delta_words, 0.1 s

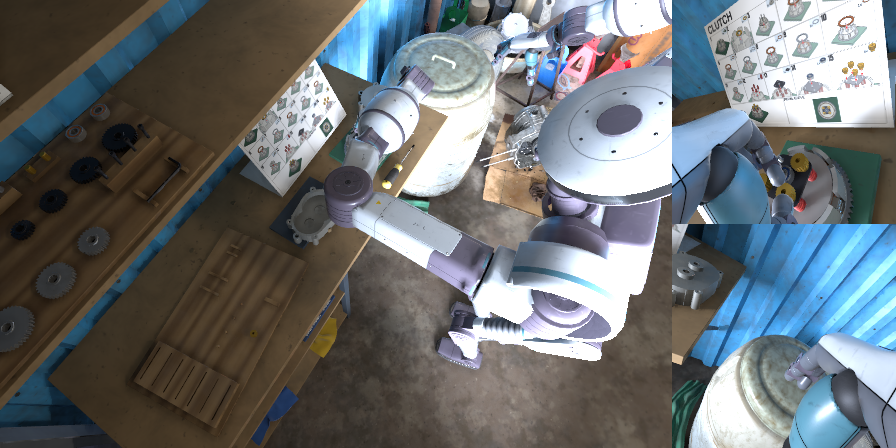R 561 1033 1072, 0 100 0, -68 0 73, 119, tips 21 -14 152, 30 130 154, 6 130 155. L 67 1090 860, -1 100 -1, 98 1 18, 3, tips 25 -41 132, 27 -75 135, 9 -54 87. Base. Camera 1185, -5 90 43, 100 5 0

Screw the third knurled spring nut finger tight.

R right 0t500500500 L left 2 down 1 cw 23 close 3t500493498i502508496m500500496 B500500500
